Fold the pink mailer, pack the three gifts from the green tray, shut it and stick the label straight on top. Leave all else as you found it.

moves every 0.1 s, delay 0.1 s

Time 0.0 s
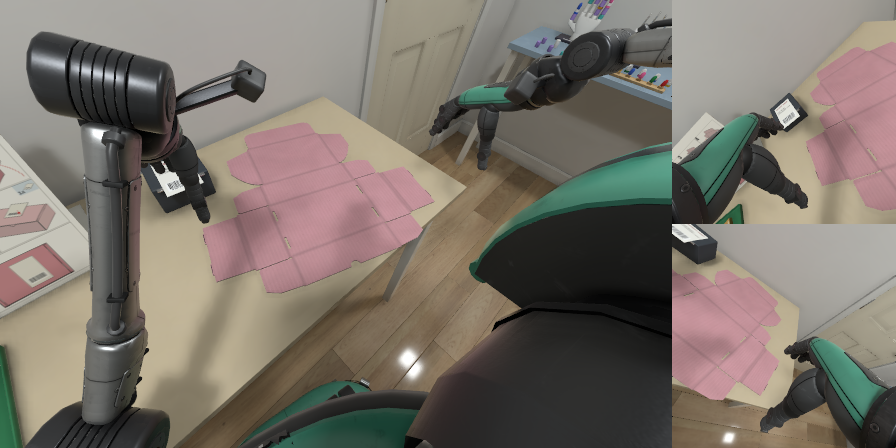C553 R565581360499600500446500584096t515488623i521606624m504606625r487607622l472604602e613499273 L455577322500600500555501416096t515512623i521394624m504394625r487393622l472396602e453590245 E467548

hold
B500499500
B498495501
B496490503
B495484505
B494479506
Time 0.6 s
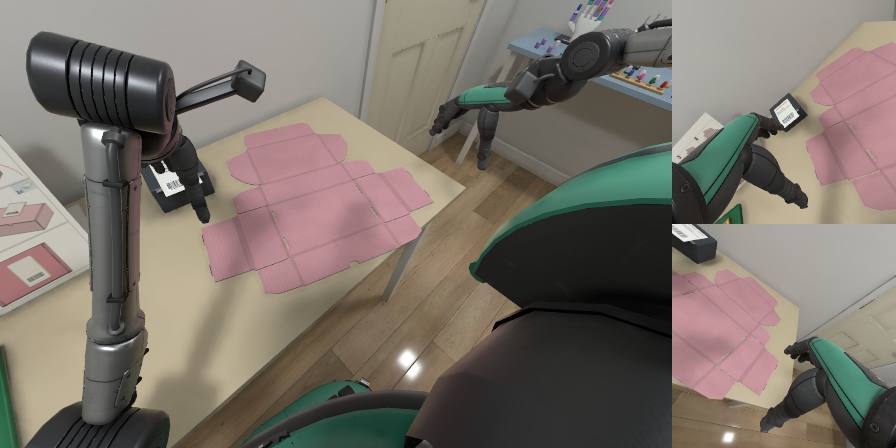C553 R565581360500600500446500584096t515488623i521606624m504606625r487607622l472604602e614499273 L455577322500600500555500416096t515512623i521394624m504394625r487393622l472396602e454590245 E467548

B492474507
L501500501 B490470508
B489466509
B487462510
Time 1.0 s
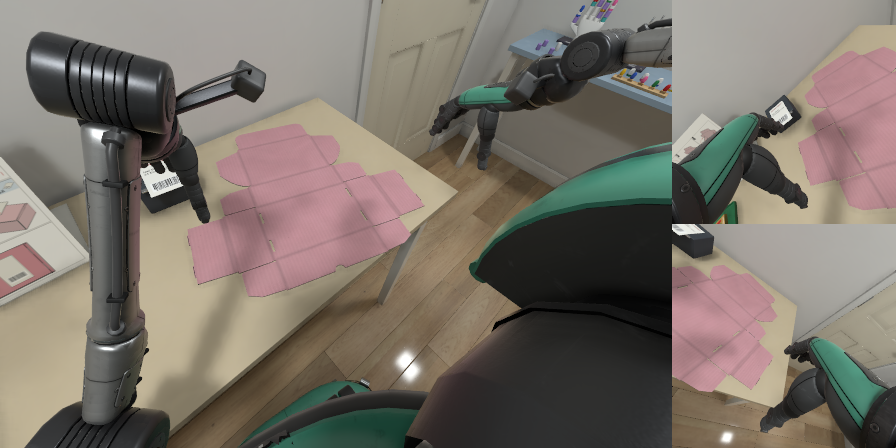C553 R565581360500600500446500584096t515488623i521606624m504606625r487607622l472604602e614499273 L455577322500600500555500416096t515512623i521394624m504394625r487393622l472396602e453590245 E467548

B486459512
R501500500 B486456513
B486454513
B485453513
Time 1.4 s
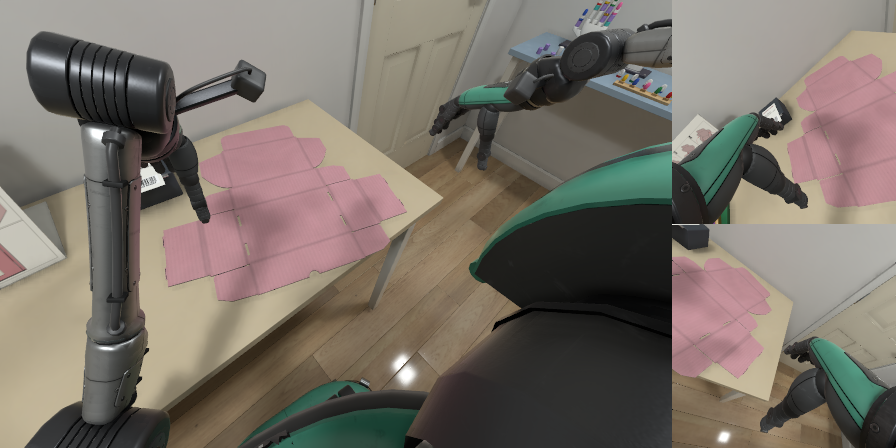C553 R565581360500600500446500584096t515488623i521606624m504606625r487607622l472604602e613499273 L455577322500600500555501416096t515512623i521394624m504394625r487393622l472396602e453590245 E467548

B484452513
B484451513
B485451513
B485452513
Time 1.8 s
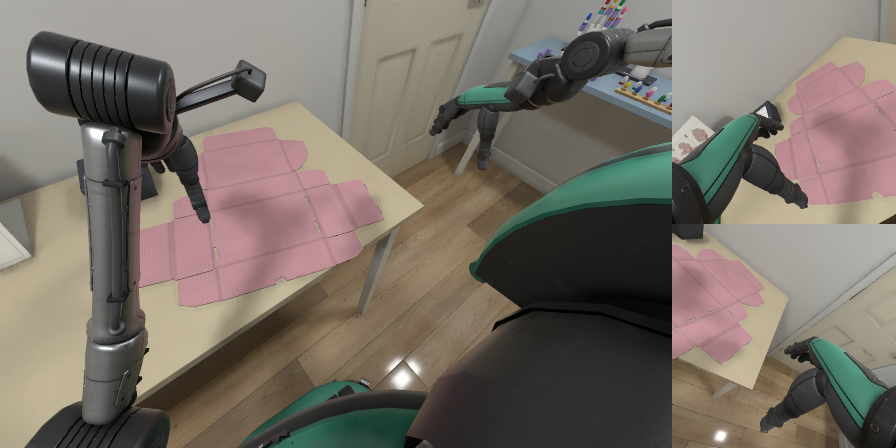C553 R565581360500600500446500584096t515488623i521606624m504606625r487607622l472604602e614499273 L455577322500600500555500416096t515512623i521394624m504394625r487393622l472396602e453590245 E467548

B485454513
B486456512
B487459512
B488462511
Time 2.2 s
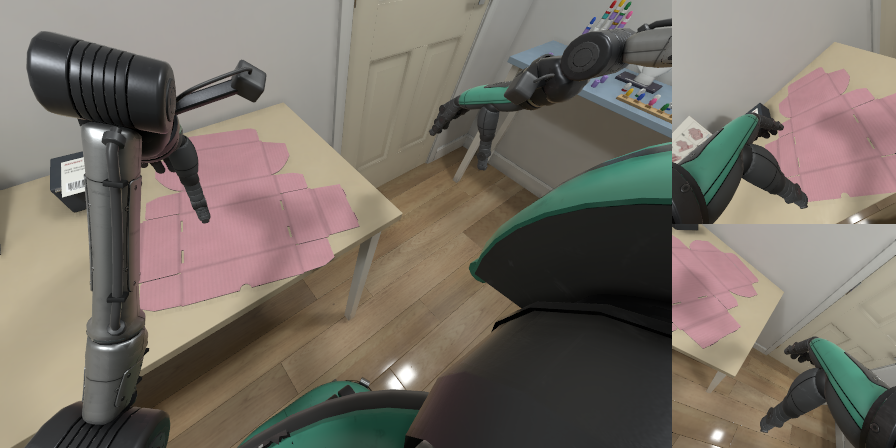C553 R565582360499600500446500584096t515488623i521606624m504606625r487607622l472604602e615499273 L455577322500600500555500416096t515512623i521394624m504394625r487393622l472396602e455590245 E467548

B488465510
B490469508
B491474507
B493479506
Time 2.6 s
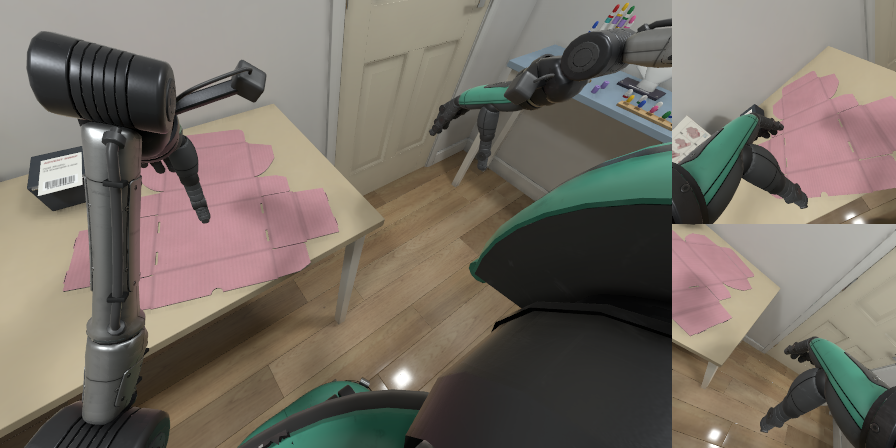C553 R565582360499600500446500584096t515488623i521606624m504606625r487607622l472604602e615499273 L455577322500600500555500416096t515512623i521394624m504394625r487393622l472396602e454590245 E467548

B494484504
B496489503
B498494502
hold
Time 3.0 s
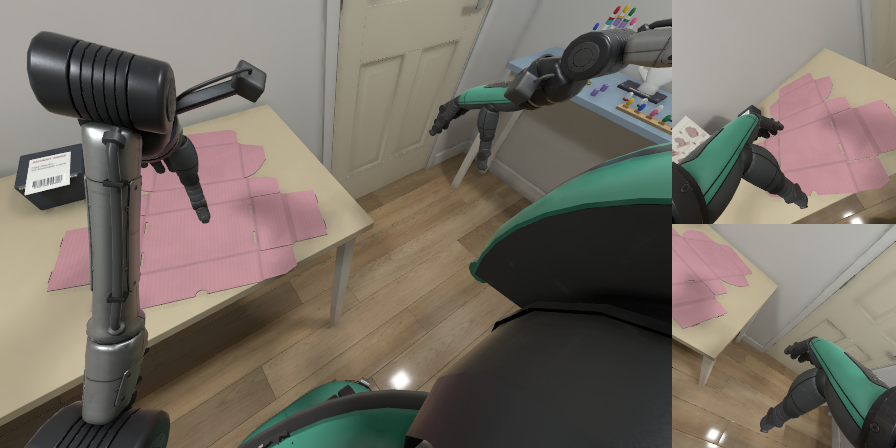C553 R565582360499600500446500584096t515488623i521606624m504606625r487607622l472604602e613499272 L455577322500600500555501416096t515512623i521394624m504394625r487393622l472396602e452590245 E467548

hold
hold
hold
hold
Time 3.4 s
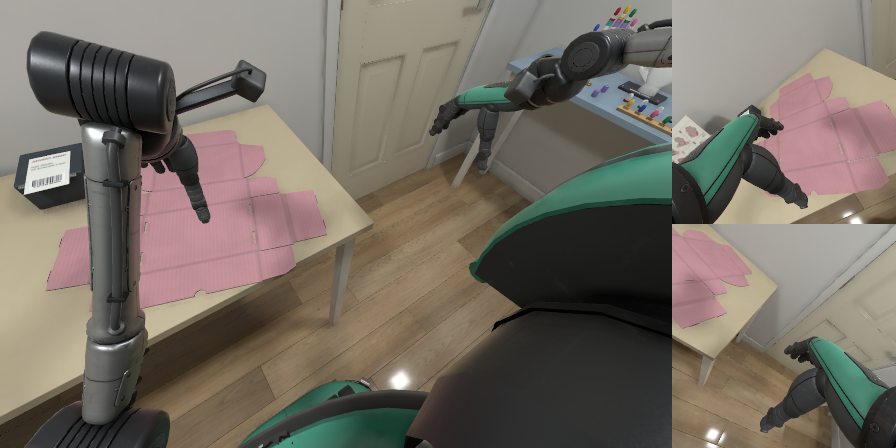C553 R565581360500600500446500584096t515488623i521606624m504606625r487607622l472604602e614499273 L455577322500600500555500416096t515512623i521394624m504394625r487393622l472396602e453590245 E467548

hold
R500501500e502506499 L500501500e488500501
R499504500e505515498 L500505500e479501502
R499508500e506521498 L499509500e486507502
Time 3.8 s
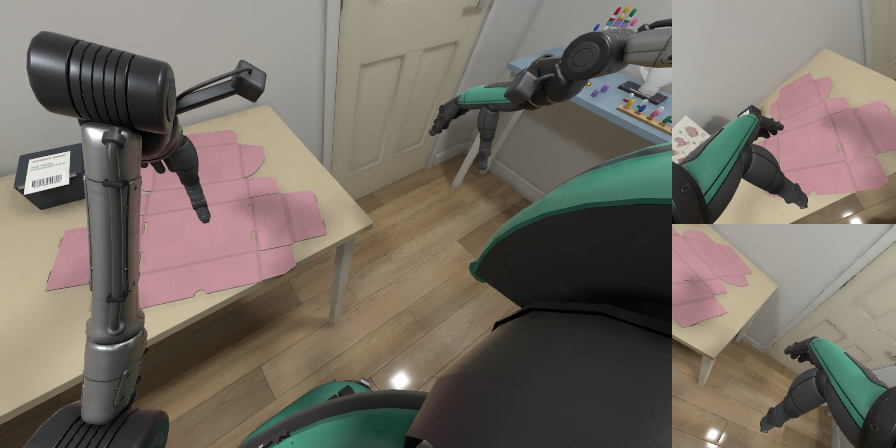C553 R565582360500600500446500584096t515488623i521606624m504606625r487607622l472604602e614500272 L455577322500600500555501416096t515512623i521394624m504394625r487393622l472396602e451590245 E467548

R500510500e504522498 L499511500e501512502
R501511500e502520498 L500510500e509515502
R500508500e501516498 L501508500e509512503
R500504500e501511498 Le507508502
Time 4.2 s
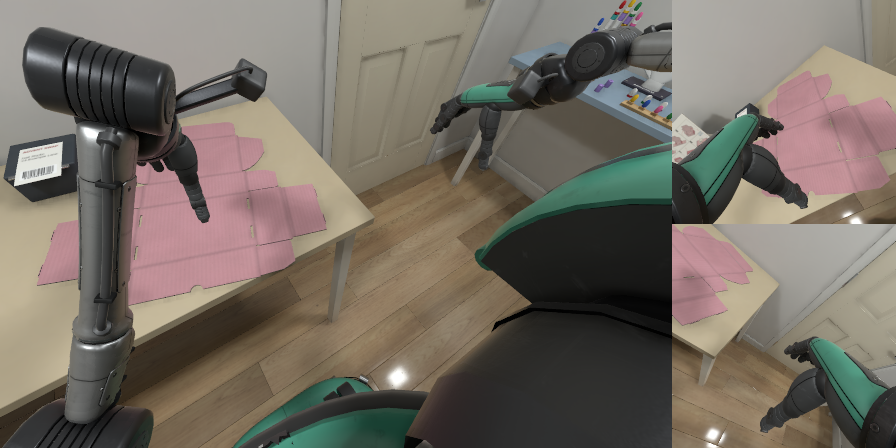C554 R566581358499600499446500584096t515488623i521606624m504606625r487607622l472604602e617504270 L456577321500600500555500416096t515512623i521394624m504394625r487393622l472396602e450590244 E467548

Re501506499
hold
hold
hold
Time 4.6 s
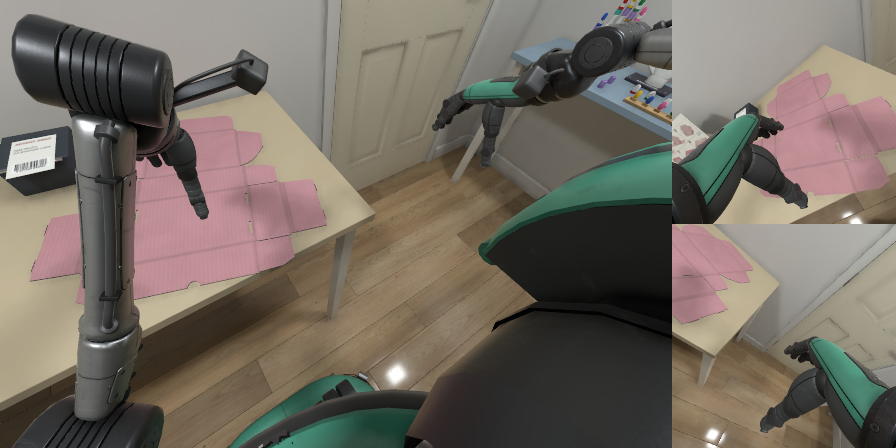C554 R566580357499600500446500584096t515488623i521606624m504606625r487607622l472604602e617505269 L456576320500600500555501416096t515512623i521394624m504394625r487393622l472396602e453590244 E467548

hold
E507498
E530493
E562486
E591479
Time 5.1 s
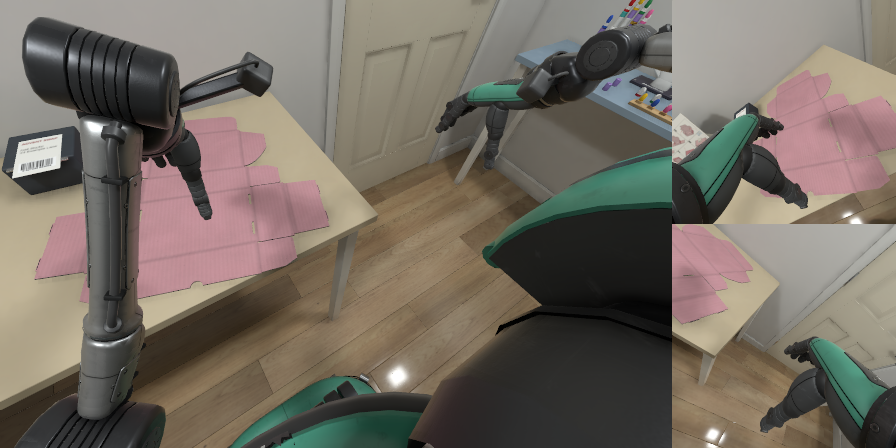C554 R568581357499600499447500585096t515488623i521606624m504606625r487607622l472604602e618505267 L457576320500600500554500416096t515512623i521394624m504394625r487393622l472396602e453590244 E468547

E605476
E596478
E568485
hold
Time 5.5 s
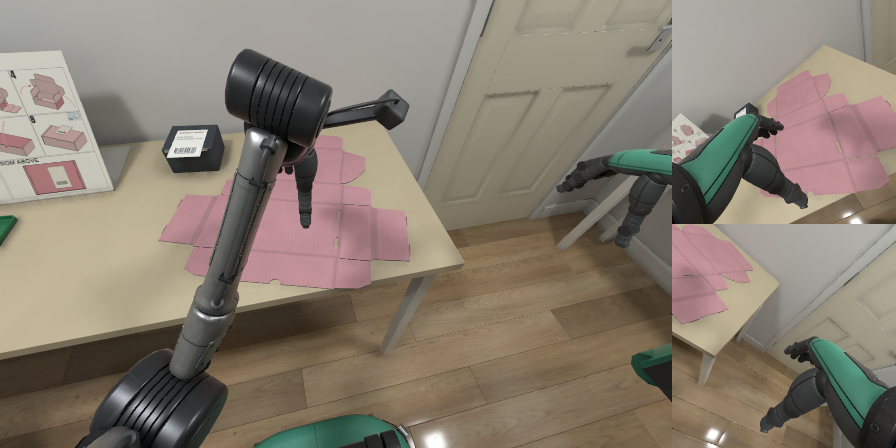C550 R612582321499600500484500599096t515488623i521606624m504606625r487607622l472604602e623507219 L496577330500600500517500401096t515512623i521394624m504394625r487393622l472396602e462591262 E491542

hold
hold
hold
hold
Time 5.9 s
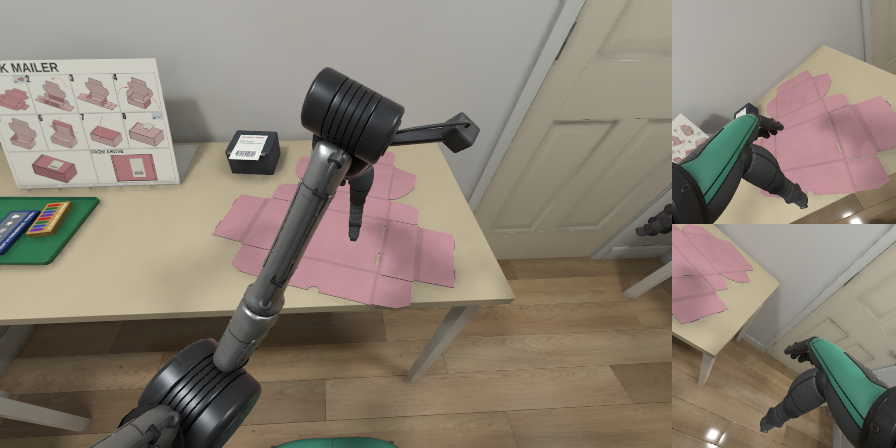C549 R623583306499600500497500600096t515488623i521606624m504606625r487607622l472604602e621507203 L509578330500600500504500400096t515512623i521394624m504394625r487393622l472396602e467592266 E498541

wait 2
L500501501500501500500
L501504504500505502500
L503509509500510504500e491499505
L504514515499516506500e485498509
L504520520498521506500e480496511
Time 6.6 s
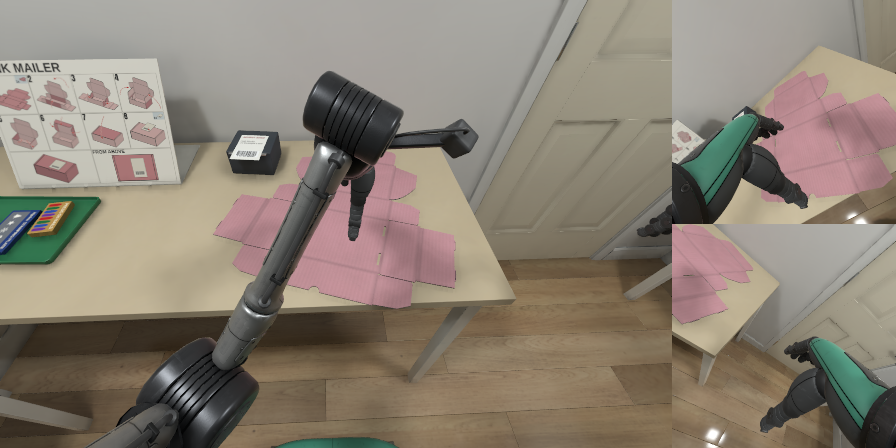C549 R623583305499600500497500600096t515488623i521606624m504606625r487607622l472604602e621507203 L509579331498600500500500400096t515512623i521394624m504394625r487393622l472396602e465592267 E498541

L502525524498525506500e475495513
L499529527498528506500e470494514
L494532529497529504500e466492515
L488531532497529501500e463489515
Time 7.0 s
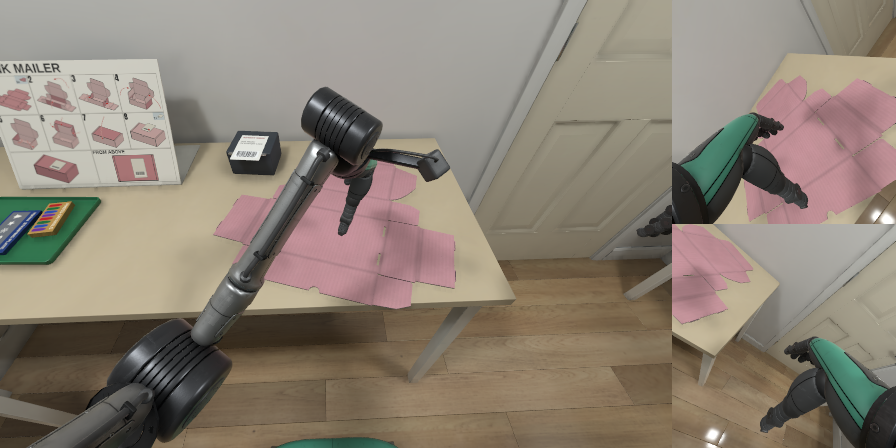C549 R623583306499600500497500600096t515488623i521606624m504606625r487607622l472604602e621507203 L510590341487599500465495406096t515512623i521394624m504394625r487393622l472396602e456590272 E498541

L480528534497527497500e461486514
L473522536498523493500e460484513
L466515538500518490500e459481511
L461506539503514488500e460480509
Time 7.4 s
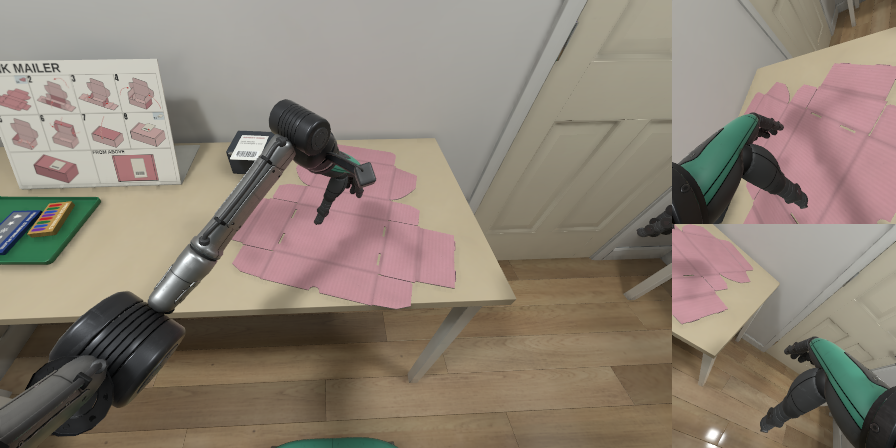C549 R623583306499600500497500600096t515488623i521606624m504606625r487607622l472604602e621507203 L503601354489599499433492426096t515512623i521394624m504394625r487393622l472396602e441584278 E498541

L456497540506509486500e462479506
L452490540507504485500e465480504
L451485539509500486500e469481502
L453482535509497488500e474483500
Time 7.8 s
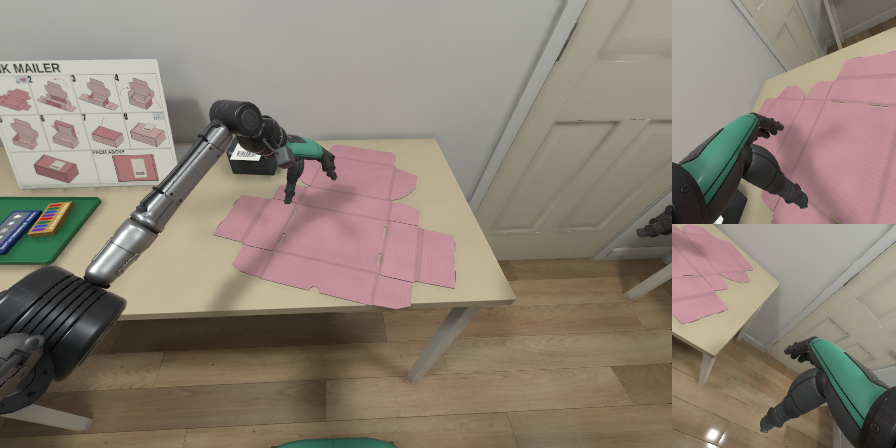C549 R623583306499600500497500600096t515488623i521606624m504606625r487607622l472604602e621507203 L486601370507600506423509436096t515512623i521394624m504394625r487393622l472396602e426576281 E498541

L458481529509496490500e479486499
L466484522507496492500e484489499
L476489515505497495500e489493499
L487494508503498498500e494496499
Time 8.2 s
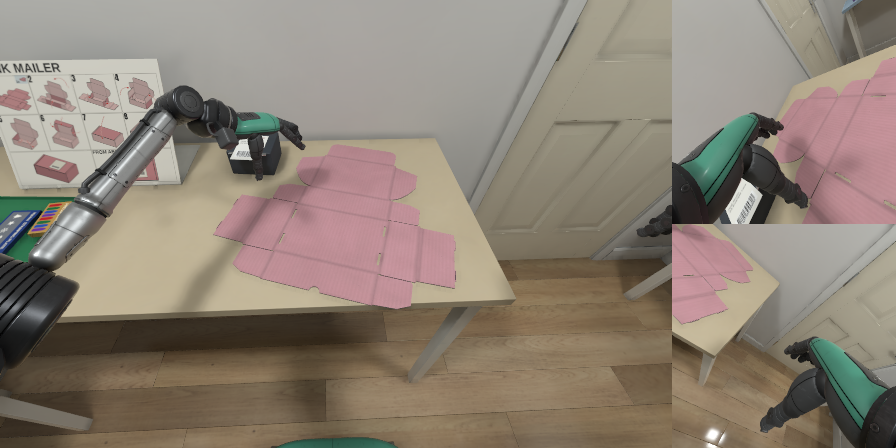C549 R623583306499600500497500600096t515488623i521606624m504606625r487607622l472604602e621507203 L471595382520597517428526436096t515512623i521394624m504394625r487393622l472396602e417569281 E498541

hold
L500499500
hold
hold
R485506513502498500500t500505501i500495501m500495500r500495500l500497502 L500503502500499500500t500495501i500505501m500505500r500505500l500503502
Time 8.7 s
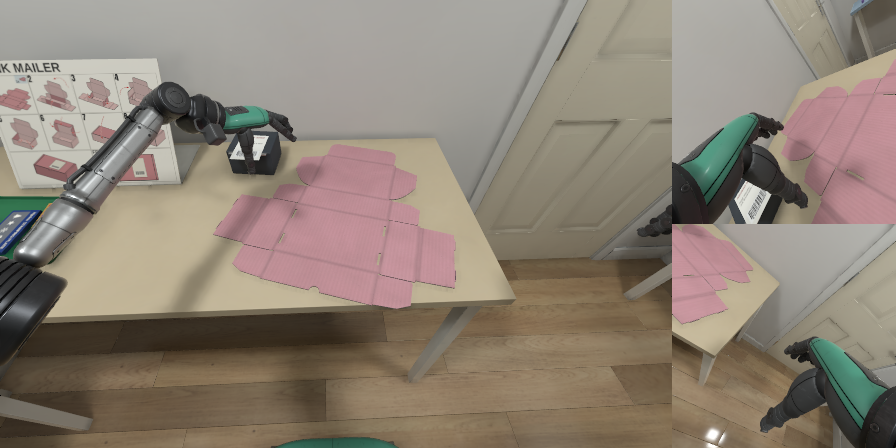C549 R623583305499600500497500600096t515488623i521606624m504606625r487607622l472604602e621507203 L466592385522595521431531435096t515512623i521394624m504394625r487393622l472396602e416568281 E498541

R469513526504497501500t500510501i500490501m500489500r500489500l500492504 L500507504t500490501i500510501m500511500r500511500l500508504
R460517534505496501500t500511501i500488501m500488500r500488500l501491504 L500511506500499500500t500489501i500512501m500512500r500512500l500509504
R461517535505496501500t500513500i500488500m500488500r500488500l501492504 L500511506500499500500t500487500i500512500m500512500r500512500l501508504
R461516534505495501500t500512500i500489500m500488500r500488500l500494503 L499510506500498500500t500496500i500501500m500501500r500506500
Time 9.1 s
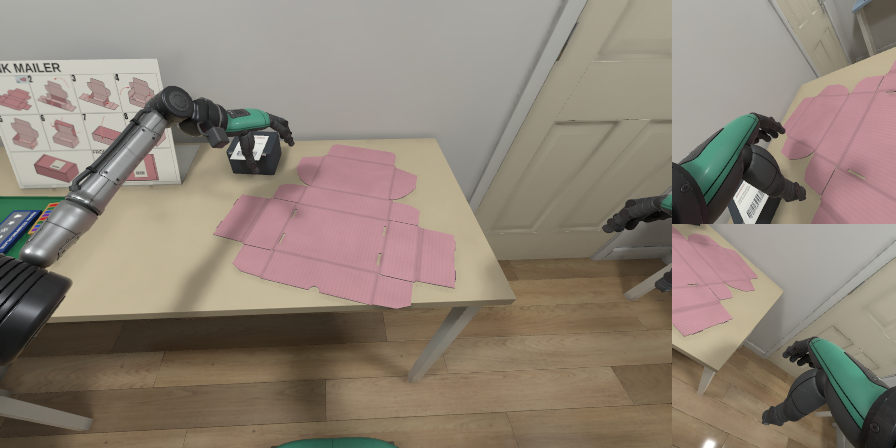C549 R615586312499600503494497600087t515495624i521597626m504598625r488598622l472599605e624509212 L466594386522595521431531434087t515505624i521403626m504402625r488401622l472401605e417569282 E498541

R462515533506496501500t500512500i500489500m500488500r500488500l500491502 L499509505t500486500i500506500m500504500r500506500l500506502
R462515533506496501500t500513500i500489500m500488500r500488500l500487502 L500509505t500497500i500503500m500504500
R462515534506496501500t500501500i500497500m500496500r500495500l500492500 L500509505500499500500t500491500i500504500m500503500
R463516534505496501500t500508499i500496499m500498499r500495500l500494499 L499510506500498500500t501481498i500510500m500507500
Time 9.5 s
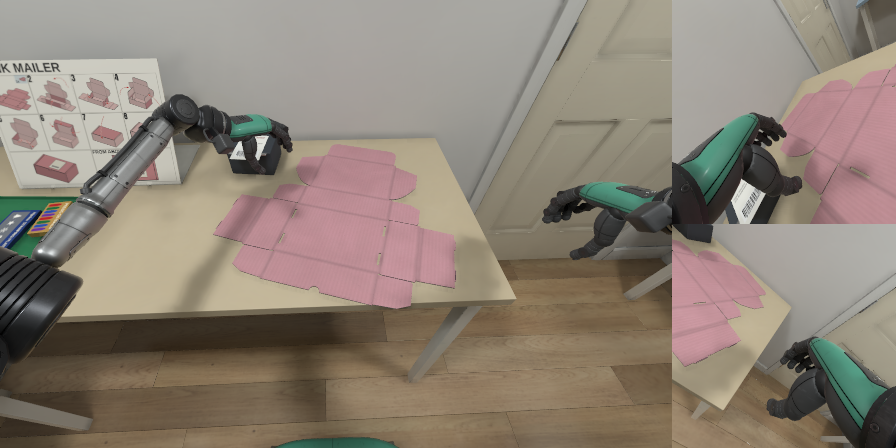C549 R599593327498600510488490599058t515510624i521583626m504583625r488583622l473587610e630520225 L466598388522595522432531433067t515492625i521411626m504409625r488411622l472410609e419569283 E498541

R463516533505496501500t500499500i500497500m500498500r500498500l500504499 L499510506t500503500i500501500m500502500
R463516533505496501500t500504500i500495500m500495500r500496500l500498500 L500510506
R463516533506496501500t500503500l500496500 L500509505501499500500
R463516534506496501500t500509499i500496499m500499499 L500509505501498500500
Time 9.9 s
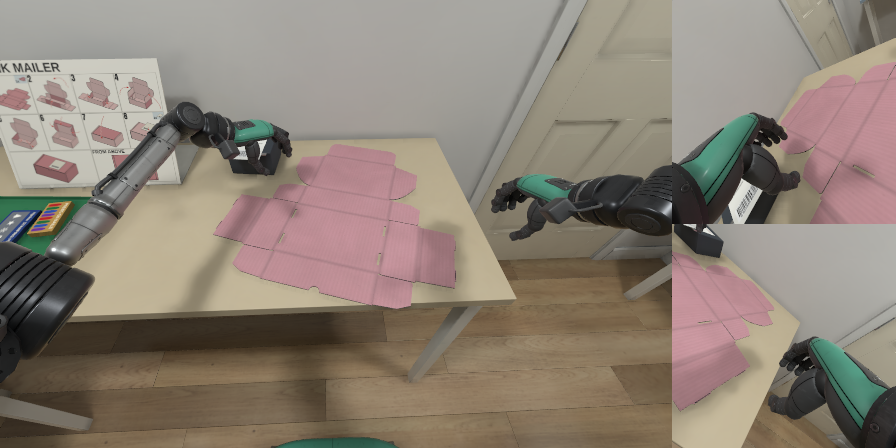C549 R582600342495599517481483597046t515515624i521576625m504577625r488577622l473582609e630538240 L466603391521595522434531432059t515489625i521415626m504414625r488412622l472411609e422569284 E498541

R462516533505496501500t501519496i500491498m500496499 L500510505500498500500t500501500
R462516533505496501500t500501500i500499500m500499500e480535534 L499510506
R463516533506496501500t500494501i500503501 L499509506500499500500
R463516534506496501500m500501501 L500509505500498500500
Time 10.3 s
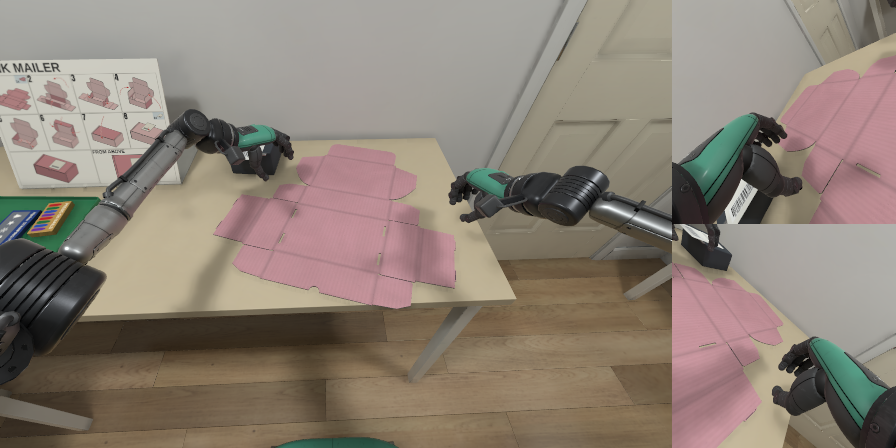C549 R566607357493597523476476594027t516529622i521569624m504573624r488575622l473577609e624555254 L465607393521595523435531430065t515493625i521414626m504413625r488412622l472411609e424569285 E498541

R465516531505496500500 L500509504
R477510520 L499506503
hold
R501499500501500500500
